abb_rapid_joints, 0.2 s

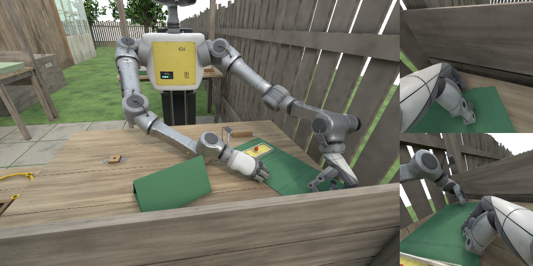R joints 64 1 -84 51 -11 0 133, 641 339 13, -19 76 -63, 88 41 23, 0, tips 22 48 87, 19 52 135, 7 47 80, -11 44 71. L joints 38 46 -4 55 -134 63 -140, 779 473 13, 18 -43 -88, -75 -64 16, 25, tips 15 -22 122, 17 -79 123, 7 -47 80, -11 -44 71. Torso joints 680. Base. Camera 1135 63 471, -86 6 -50, 7 100 1
T_ROB_R: MoveAbsJ [64.5,1.0,-83.9,50.8,-10.8,0.5,133.5], vmax, fine, tool0;
T_ROB_R: g_MoveTo 0.0;
T_ROB_R: Set_thumb [22.5,47.5,86.8];
T_ROB_R: Set_index [18.9,52.3,134.7];
T_ROB_R: Set_middle [6.6,46.7,80.3];
T_ROB_R: Set_ring [-11.1,43.9,71.3];
T_ROB_L: MoveAbsJ [38.4,45.9,-4.3,55.3,-133.6,62.7,-139.9], vmax, fine, tool0;
T_ROB_L: g_MoveTo 24.6;
T_ROB_L: Set_thumb [15.0,-22.1,122.1];
T_ROB_L: Set_index [16.8,-78.9,123.5];
T_ROB_L: Set_middle [6.6,-47.0,80.3];
T_ROB_L: Set_ring [-10.5,-43.6,71.4];
Set_torso [680.0];
Set_base [0.0,0.0,0.0];

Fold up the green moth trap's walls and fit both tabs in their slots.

T_ROB_R: MoveAbsJ [63.4,-0.6,-83.8,48.0,-10.8,1.0,132.2], vmax, fine, tool0;
T_ROB_R: Set_thumb [22.6,47.6,87.0];
T_ROB_R: Set_index [18.4,51.8,134.5];
T_ROB_R: Set_middle [6.6,46.7,80.2];
T_ROB_L: MoveAbsJ [38.1,45.7,-4.4,54.9,-133.5,62.2,-140.0], vmax, fine, tool0;
T_ROB_L: g_MoveTo 24.1;
T_ROB_L: Set_thumb [14.9,-22.2,122.1];
T_ROB_L: Set_middle [6.6,-47.4,80.4];
T_ROB_L: Set_ring [-11.0,-43.5,71.5];
Set_torso [678.9];
Set_base [0.0,-0.1,0.0];
